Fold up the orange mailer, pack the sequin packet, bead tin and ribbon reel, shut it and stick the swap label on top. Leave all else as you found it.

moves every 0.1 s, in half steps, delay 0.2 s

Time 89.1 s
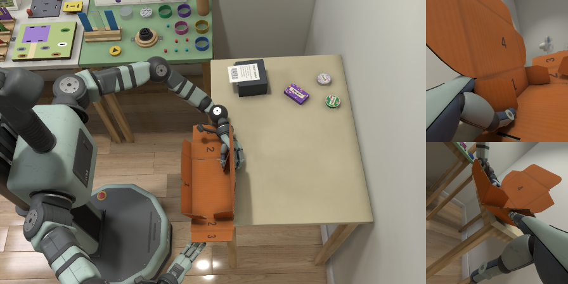C563 R462840317520593532550463578081t513496605i521622580m503628588r486621582e422744275 L496838399487557419430553548028t521478603i517438605m504438605r490444602e435787468

R505454546526518502500t500494499i495453527
R503448554534524503500i496456519
R501454550534526503500i499483505m500492500r501493503
R499458546534526503500i500506498m500494499
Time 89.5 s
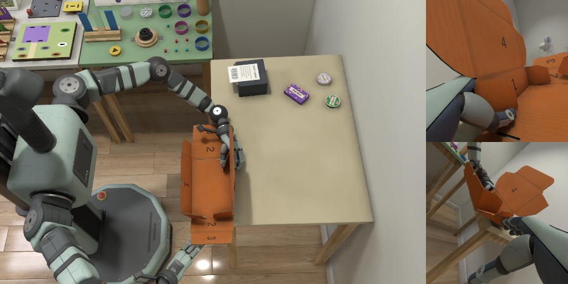C563 R463833324523588543559453566081t513490603i517580607m503593606r489593601e420743273 L496838399487557419430553548028t521478603i517438605m504438605r490444602e435787468

R501460544534526503500i501515497
R499468544536526503500i501513497
R495480544534524503500i501509497m500501500
R491486544534524503500i501506498
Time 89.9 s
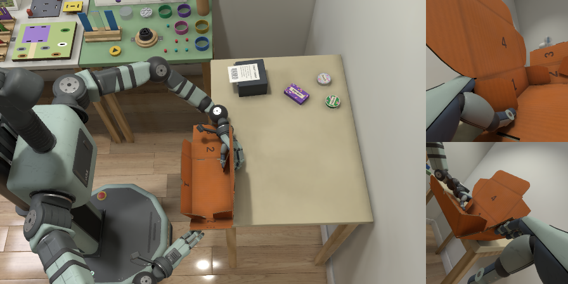C563 R463825333530577556569442543081t513489603i517583606m503588605r490590602e417749269 L496838399487557419430553548028t520478603i517438605m504438605r490444602e435787468

R491486546534524503500i501504498m500502500
R493488548534526503500e508592492
R495488552532524501500e508604498 Le500506496
R497494542524520494500i501504498e510600508
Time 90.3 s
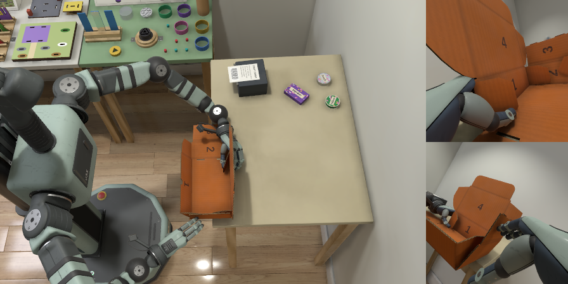C563 R462822343539563568576436515081t513489603i517588604m503589605r490590602e418765266 L496838399487557419430553548028t521478603i517438605m504438605r490444602e435787468

R497498534514516488500e514590518
R499502530508514486500i502505498e512584524
R501502530506512486500e504578522
R514500520502506492500e496544510
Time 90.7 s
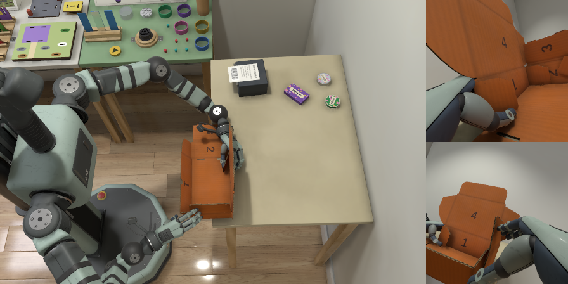C563 R462820352553549570573432493081t513489603i517589604m503589605r490590602e420784269 L496838399487557419430553548028t521478603i517438605m504438605r490444602e435787468

R528496513496500500500e498502500
R538494507494496504500
R538494507492494506500i500502499
R530496511484490506500
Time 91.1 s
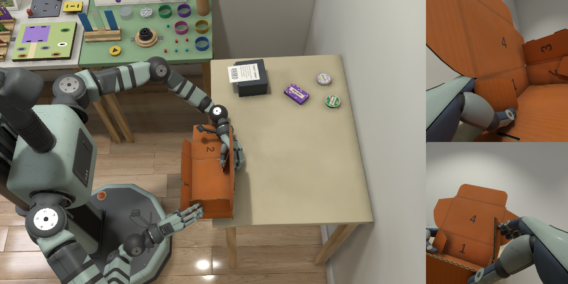C563 R467820355555548568571430492081t513488603i518591604m503589605r490590602e420787269 L496838399487557419430553548028t520478603i517438605m504438605r490444602e435787468

R522496516474484510500t499503501i500501500
R514498520468482513500
R508500520464482515500
R506504522462486517500t499505501i501499500
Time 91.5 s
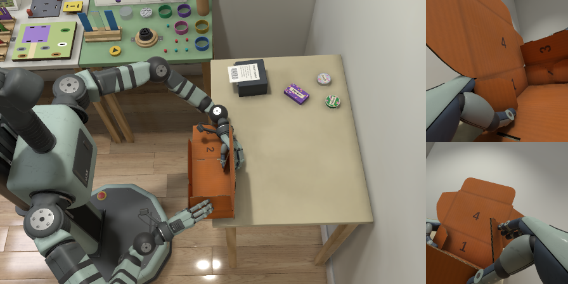C563 R472819357547559565575434507081t513487602i518591603m503590605r490590602e420775268 L496838399487557419430553548028t520478603i517438605m504438605r490444602e435787468

R506506522462490519500t499506502
R506508520462492521500i501498501
R506508518462494523500t500506502
R508510514462498525500t501506502
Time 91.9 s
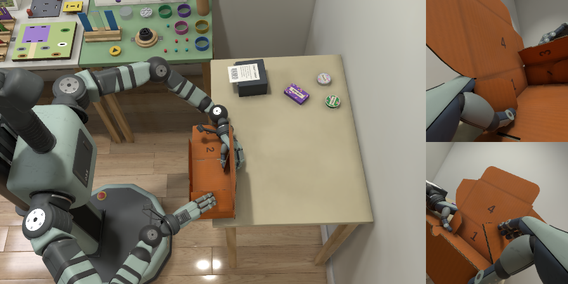C563 R473822361531582548581451532081t512487602i518591603m503590605r490590602e423757271 L496838399487557419430553548028t520478603i517438605m504438605r490444602e435787468

R508512512461500527500t501506502i500498501
R506514510463500527500m500500501
R504514508465500527500i499500500
R492510500472492519500
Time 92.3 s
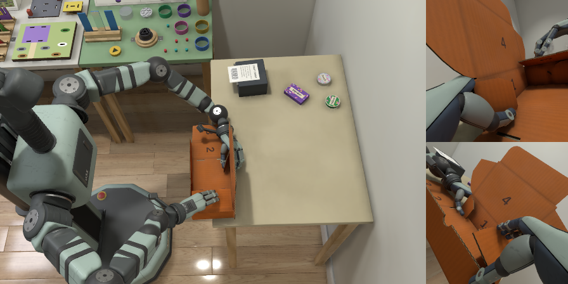C563 R474824362514596525587476542081t512491604i519589604m503590605r490590602e429738287 L496838399487557419430553548027t520478603i517438605m504438605r490444602e435787468

R480504494480480508500t501503501m500499501
R480504486488466500500t501501500
R490502482494460496500m501497501
R500502480496458494500t500499499m501496500
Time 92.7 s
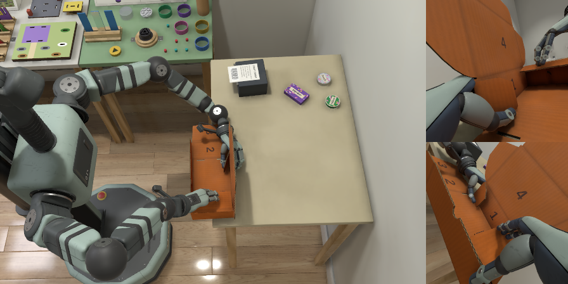C563 R472826361506599511584489553081t513493604i518589604m503592605r490590602e429732292 L496838399487557419430553548027t520478603i517438605m504438605r490444602e435787468

R504502482496458494500t499498499
R502502488498472496500m500496500
Rt499497499
Rm500496501
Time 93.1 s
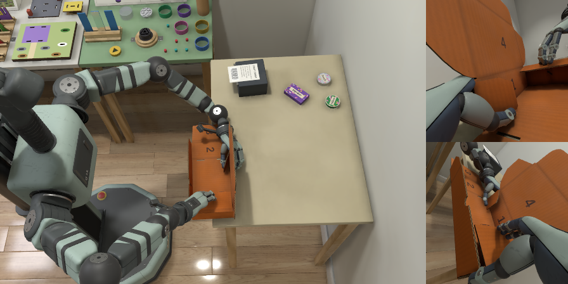C563 R472826357507599510565487575081t513492604i518589604m504591605r490590602e426735286 L496838399487557419430553548027t520478603i517438605m504438605r490444602e435787468

hold
Rt500499500
hold
hold
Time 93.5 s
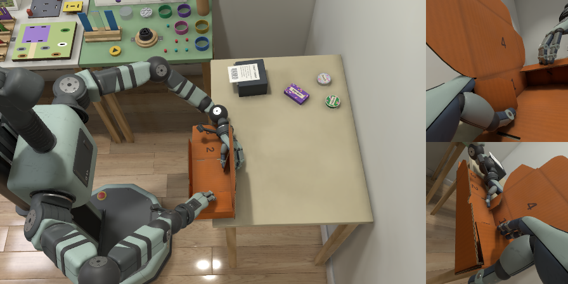C563 R472826357507599511563487576081t513490603i518589604m504590605r490590602e426735285 L496838399487557419430553548027t520478603i517438605m504438605r490444602e435787468

R510500500504486496500t500506501i500499500r500499500
R522498500510474490500t500510502i500496501m500495500r500495500
R528500497514464488500t500510501i500495501m500496500
R526504494516460488500t500507501i500493501m499496500r500496500
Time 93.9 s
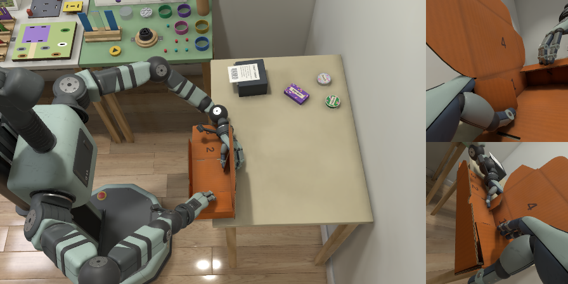C563 R473826358508599513558484580081t513492604i518588604m504587606r490590602e426738283 L496838399487557419430553548027t520478603i517438605m504438605r490444602e435787468

R522506496516462490500t500505500i500494500m499495500r500496500
R520506498516466492500t500505500i500495500r500496500
R518504500516468494500i500495500m500495500r500496500
R518502500516470496500t500505500i500495500m500495500r500496500
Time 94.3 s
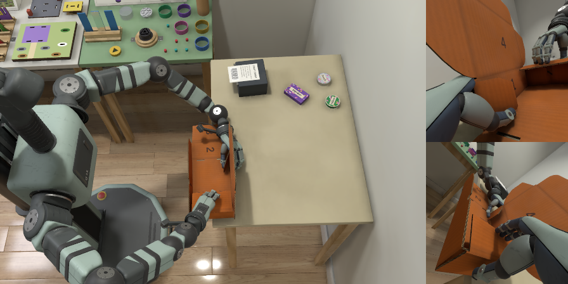C563 R479826357510595529530469590066t513502605i518580605m503582605r490583602e428746281 L496838399487557419430553548027t520478603i517438605m504438605r490444602e435787468

R514502500514476498500t500505500i500495500m500495500r500496500
R510504500512480498500t500505500i500495500m500495500r500496500
R508506494510484498500t499500500i500494500m500495500r500496500
R506508488506486500500t499499500i500494500m500495500r500496500
